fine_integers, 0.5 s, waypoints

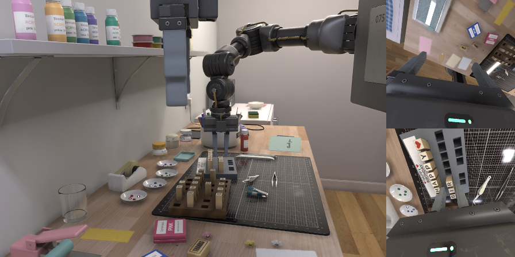R 466 -346 799, 0 1 -100, -100 4 0, 24. L 559 297 1071, 0 0 -100, 0 -100 0, 110. Base. Camera 537 675 1106, 2 -98 -22, -100 -2 -2
46598,-34610,79921,-21705,22649,69,2406,55871,29723,107099,-31411,0,10,11000,0,0,0

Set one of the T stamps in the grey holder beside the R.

47119,-22476,81560,-28220,13692,66,2406,55862,29818,107085,-31420,-1,3,11000,-2,0,0
